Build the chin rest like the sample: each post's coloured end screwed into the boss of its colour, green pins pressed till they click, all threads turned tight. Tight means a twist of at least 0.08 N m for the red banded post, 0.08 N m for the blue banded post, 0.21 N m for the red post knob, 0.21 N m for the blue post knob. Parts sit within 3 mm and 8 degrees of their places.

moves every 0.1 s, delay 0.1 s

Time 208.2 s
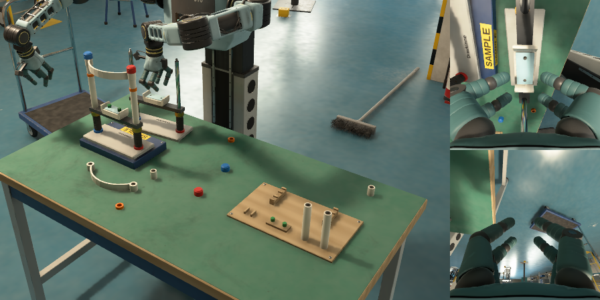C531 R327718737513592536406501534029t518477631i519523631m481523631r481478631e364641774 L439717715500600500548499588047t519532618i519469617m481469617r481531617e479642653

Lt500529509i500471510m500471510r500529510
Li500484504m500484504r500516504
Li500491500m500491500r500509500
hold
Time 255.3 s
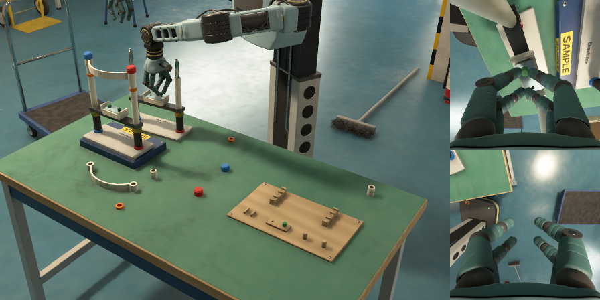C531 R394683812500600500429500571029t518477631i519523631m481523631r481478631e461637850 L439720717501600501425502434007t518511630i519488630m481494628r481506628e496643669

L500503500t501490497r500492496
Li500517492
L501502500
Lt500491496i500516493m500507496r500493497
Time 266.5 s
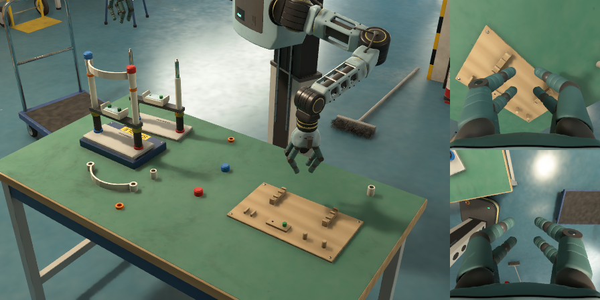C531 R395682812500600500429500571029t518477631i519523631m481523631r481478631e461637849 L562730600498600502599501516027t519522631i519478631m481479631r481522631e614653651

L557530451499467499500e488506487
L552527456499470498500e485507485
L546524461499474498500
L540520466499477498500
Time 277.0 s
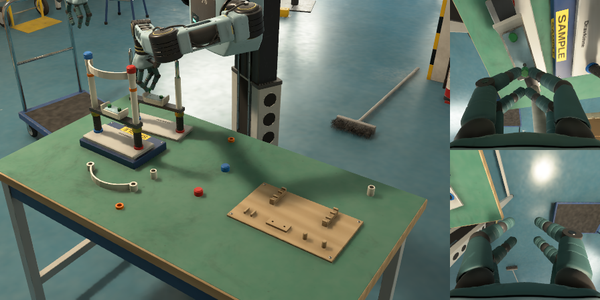C531 R355683798500600500430500571029t518477631i519523631m481523631r481478631e422637834 L428718722500600501425501434008t519512630i519488631m481494629r481506629e457651651

hold
hold
L501500500
hold
hold
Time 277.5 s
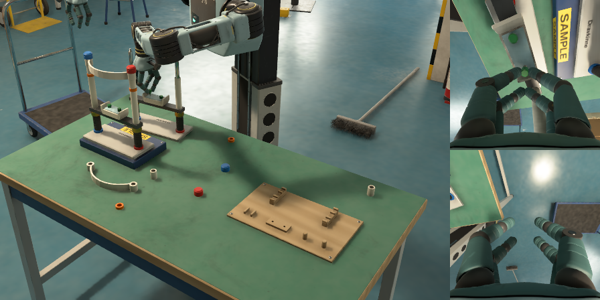C531 R355683797500600500430500571029t518477631i519523631m481523631r481478631e422637834 L428720722500600502425501434008t519512630i519488631m481494629r481506629e458652651

hold
hold
L502499499
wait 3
L501500499
L501501499
L501502500
L501502500
L502502500
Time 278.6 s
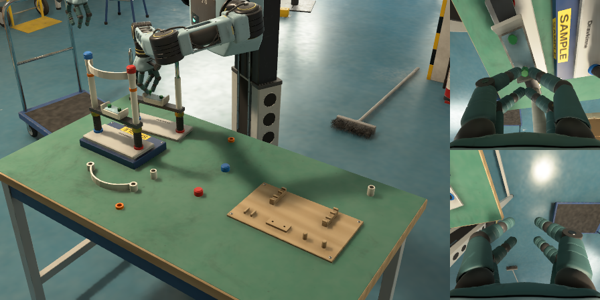C531 R355683797500600500430500571029t518477631i519523631m481523631r481478631e422637834 L429720722500600502425501434008t519512630i519488631m481494629r481506629e458652650

L502502500
L502502500
hold
L501501499
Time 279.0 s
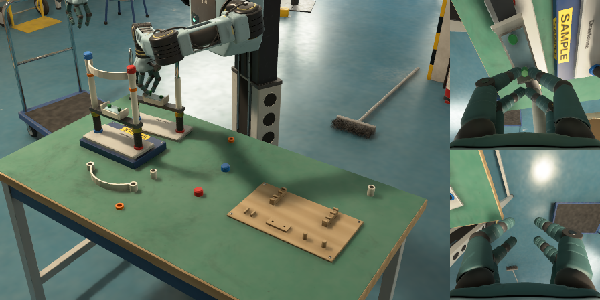C531 R355683797500600500430500571029t518477631i519523631m481523631r481478631e422637834 L429721722500600502425501434008t519512630i519488631m481494629r481506629e458653651

hold
L501500500
L501500501
L502500501
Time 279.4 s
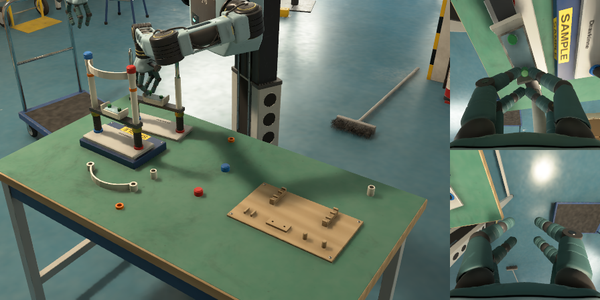C531 R355683797500600500430500571029t518477631i519523631m481523631r481478631e422637834 L429721722500600502425501434008t519511630i519488631m481494629r481506629e458653651

L503500501
hold
L503500499i500513494m500506497r500494497
hold
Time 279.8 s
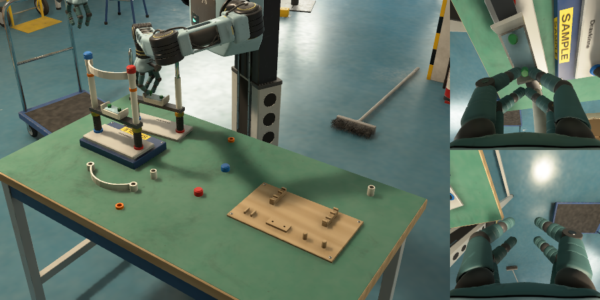C531 R355683797500600500430500571029t518477631i519523631m481523631r481478631e422637834 L429721722500600502425501434008t519512630i519488631m481494629r481506629e458653651

L502500498
L501500498
L501500499
L500500500i500514494m500507497r500493497
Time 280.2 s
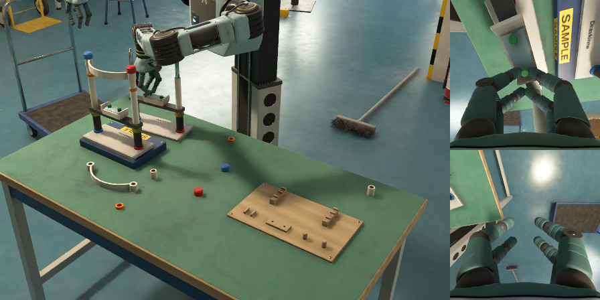C531 R355683797500600500430500571029t518477631i519523631m481523631r481478631e422637834 L429721722500600502425501434008t519512630i519488631m481494629r481506629e458653651

hold
hold
hold
L502500500
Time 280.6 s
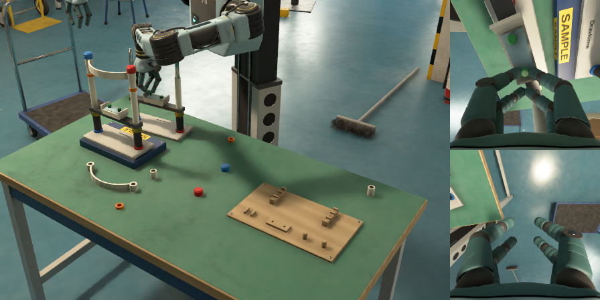C531 R355683797500600500430500571029t518477631i519523631m481523631r481478631e422637834 L429721722500600502425501434008t519512630i519488631m481494629r481506629e458653651

hold
L502501500
L501502500
hold
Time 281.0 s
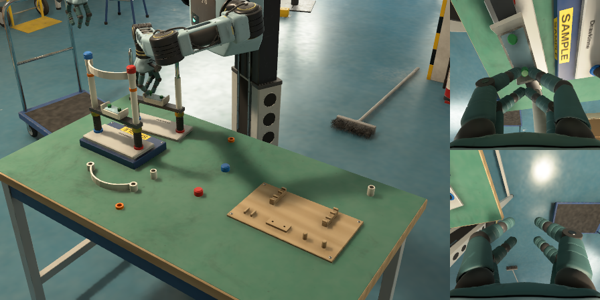C531 R355683797500600500430500571029t518477631i519523631m481523631r481478631e422637834 L429721722500600502425501434008t519512630i519488631m481494629r481506629e458653651

L501502500
hold
L502501499
hold
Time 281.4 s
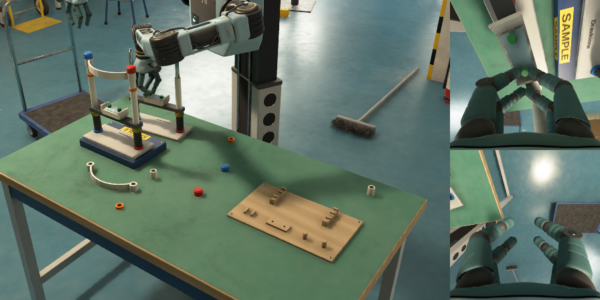C531 R355683797500600500430500571029t518477631i519523631m481523631r481478631e422637834 L429722722500600502425501434008t519512630i519488631m481494629r481506629e458653651

hold
hold
L501501500t500494498i500511495m500505497r500494497
Lt500498499i500504498m500502499r500498499
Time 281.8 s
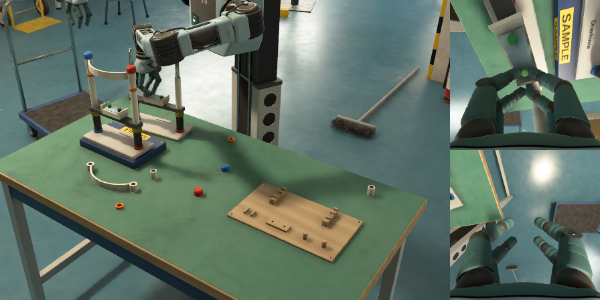C531 R355683797500600500430500571029t518477631i519523631m481523631r481478631e422637834 L429722722500600502425501434008t519512630i519488631m481494629r481506629e458653651

Lt500501500i500499500m500499500r500501500
Lt500503500i500497500m500497500r500503500
L501496500499500500500t500503500i500497500m500497500r500503500
L502492500
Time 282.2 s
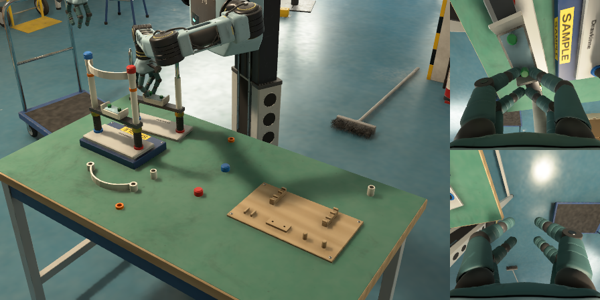C531 R355683797500600500430500571029t518477631i519523631m481523631r481478631e422637834 L429722722500600502425501434011t519513630i519486631m481493629r481508629e458654651

L501487500498500500500m500495501r500504501
L502487500498500500500t500501500m500494501r500505501
L501490500t500501501m500494502r500506502
Lt500501501
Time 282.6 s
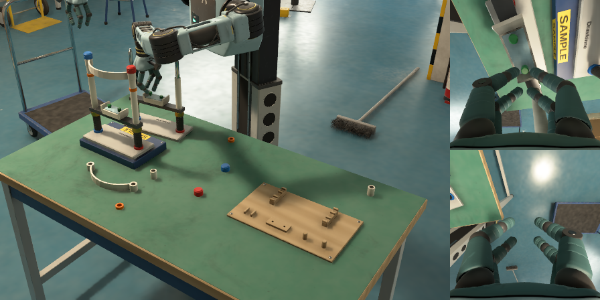C531 R355683797500600500430500571029t518477631i519523631m481523631r481478631e422637834 L429719722500600500425500434015t519515630i519484631m481488629r481512629e457652652

Li500499500m500497501r500503501
Lt500501500
hold
Lr500501500
Lt500495500i500504500m500504500r500496500
L502500500
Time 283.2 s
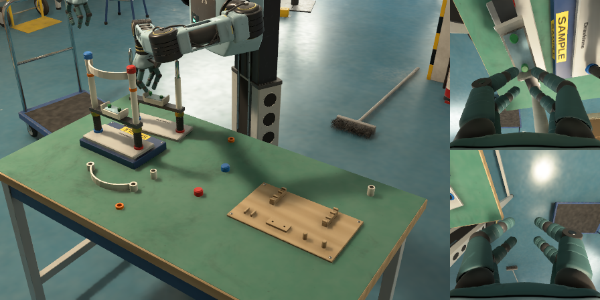C531 R355683797500600500430500571029t518477631i519523631m481523631r481478631e422637834 L429718722500600500425500434018t519517631i519483631m481484631r481516631e457651652

Lt500495500i500504500m500504500
L502501500t500495500i500504500m500504500r500496500
L501501500t500495500i500504500m500504500r500496500
L501502500t500495500i500504500m500504500r500496500
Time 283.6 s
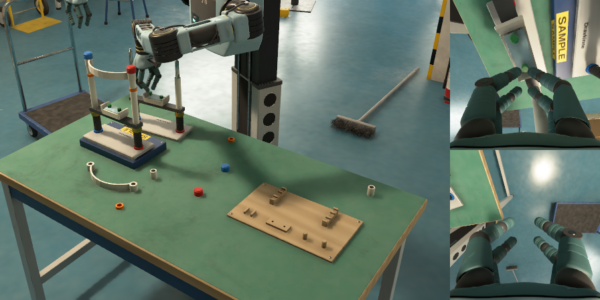C531 R355683797500600500430500571029t518477631i519523631m481523631r481478631e422637834 L429718722500600500425500434007t519511631i519487631m481488631r481512631e457651652

L501502500t500495500i500504500m500504500r500496500
L501503500i500504500m500504500r500496500
L501505500i500505500m500504500r500496500
L502507500i500501500m500501500r500499500
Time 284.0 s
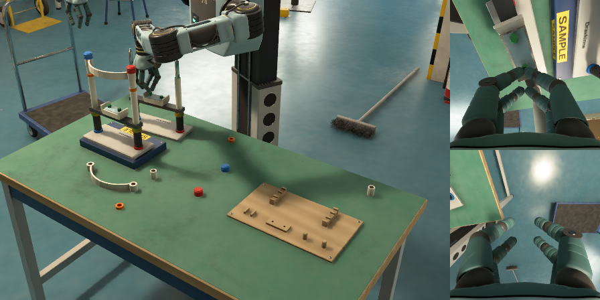C531 R355683797500600500430500571029t518477631i519523631m481523631r481478631e422637834 L429719722500600500425500434000t519505631i519491631m481492631r481508631e457652652

L502509500t500494497i500508496m500507496r500493496
L502509500
L502509500
hold
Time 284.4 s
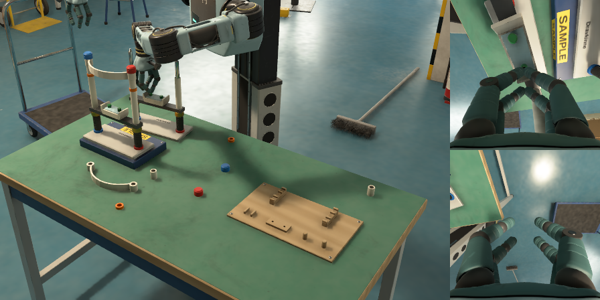C531 R355683797500600500430500571029t518477631i519523631m481523631r481478631e422637834 L429720722500600499425499434000t519504630i519492631m481494630r481506630e457652653

hold
L502507500
L502504500t500498499i500506497m500504498r500496498
L502501500500500500500t500506501i500498499m500496500r500504500
L502500500t500514501i500490500m500489501r500512501
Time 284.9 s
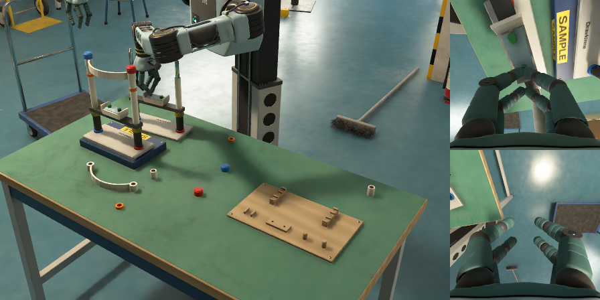C531 R355683797500600500430500571029t518477631i519523631m481523631r481478631e421637834 L429721722500600499425499434000t519504630i519492630m481494630r481506630e457652653

Lt500515501i500488501m500487501r500513501
Lt500512501
L502497499t500505500
L501487499
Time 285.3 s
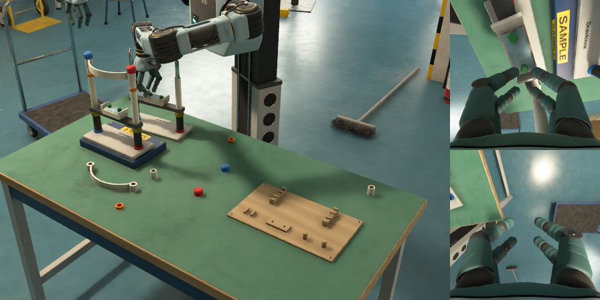C531 R355683798500600500430500571029t518477631i519523631m481523631r481478631e422637834 L429721722500600499425499434021t519519631i519482631m481482631r481518631e457652653

L501476499
L501468500
L501468500
L501478500
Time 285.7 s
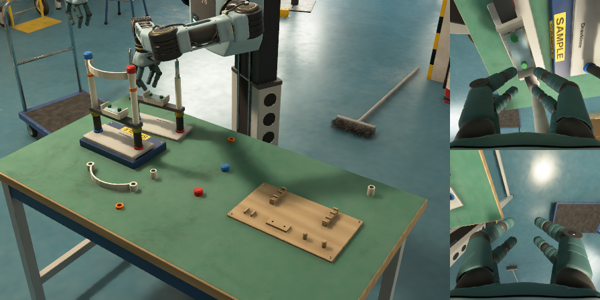C531 R355683797500600500430500571029t518477631i519523631m481523631r481478631e422637834 L429715722500600499425499434024t519521631i519480631m481480631r481520631e457650652

L502488499
hold
hold
hold
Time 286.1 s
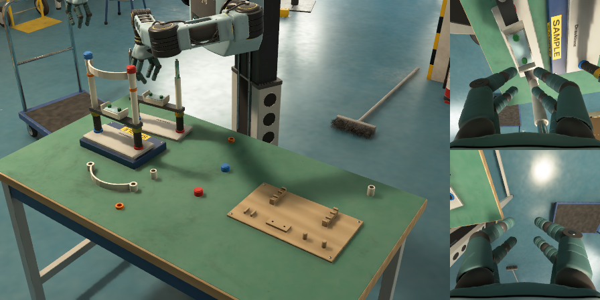C531 R355683797500600500430500571029t518477631i519523631m481523631r481478631e422637834 L429709722500600499425499434024t519521631i519480631m481480631r481520631e457647652

hold
L501500500t500506502i500493502m500493502r500507502
Lt500521504i500478504m500478504r500522504
Lt500532502i500465502m500464502r500536502
Lt500537498i500463498m500462498r500539498
Li500472496m500472496
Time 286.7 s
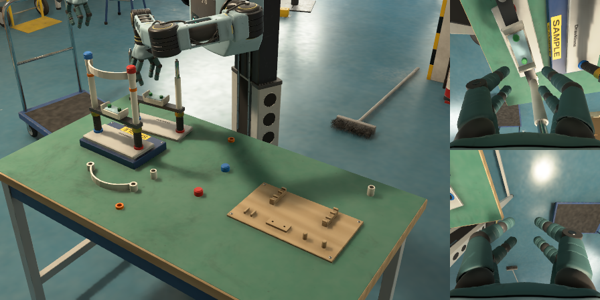C531 R355683797500600500430500571029t518477631i519523631m481523631r481478631e422637834 L429709722500600499425499434062t519540635i519462635m481462635r481538635e457647652

Lt500514498i500484497
Lt500505499
hold
L501498497t500494500i500506500m500506500r500495500
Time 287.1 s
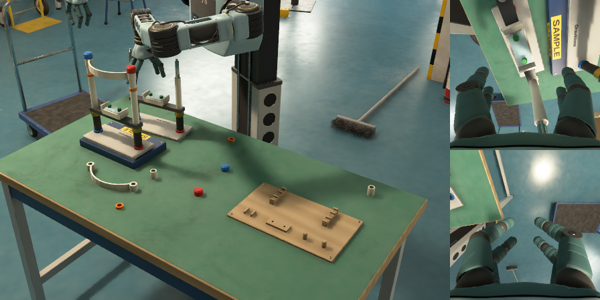C531 R355683797500600500430500571029t518477631i519523631m481523631r481478631e422637834 L429709722500600499425499434112t519566631i519434631m481435631r481565631e457647652

L499490487500502500500t500488500i500512500m500512500r500489500
L497479475500504500500m500512500r500489500
L494467459500506500500t500490499i500510499m500511499r500490499
L492457448500508500500t500490499i500510499m500511499r500490499
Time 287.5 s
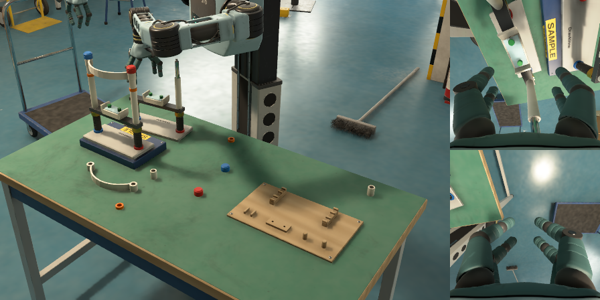C531 R355683798500600500430500571029t518477631i519523631m481523631r481478631e422637834 L428705717500600499423499436093t519554632i519445631m481446631r481555632e458646649

L490452440500509500500t500489496i500511497m500511495r500489497
L490448436500509500500t500488488i500512490m500513488r500488490
L489447434500509500500t500483483i500516485m500518483r500485485
L489446434500509500500t500486485i500516484m500515485r500485484
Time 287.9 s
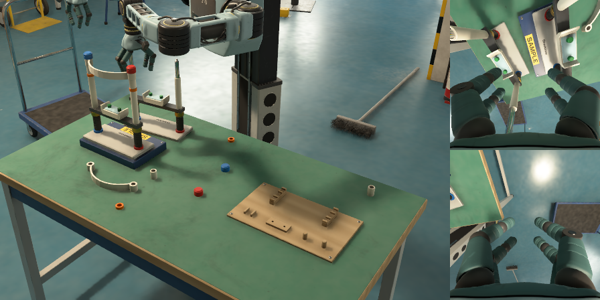C531 R355683797500600500430500571029t518477631i519523631m481523631r481478631e422637834 L424690698500600499418499443064t519539624i519459626m481461624r481541626e465639636

L489446434500510500500t501490490i500512487m500510489r500488487
L490446433499510500500t501497499i500506497m500505498r500494497
L491448432499510500500t500499498i500502497m500502497r500497497e524475484
L492451430499510500500t500496497i500506497m500506497r500493497e525472486
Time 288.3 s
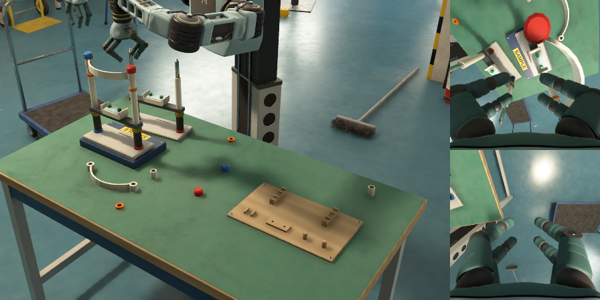C531 R355683797500600500430500571029t518477631i519523631m481523631r481478631e422637834 L420673677500600500412500453038t518527613i519473613m481473613r481528613e474632626

L496462426500511500500t500491494i500514492m500513493r500486492e525479486
L501477423500513500500t500499499i500501499m500501499r500499499e529491483
L510503424499513500500t500504502i500495501m500495501r500505501
L517526429499513500500
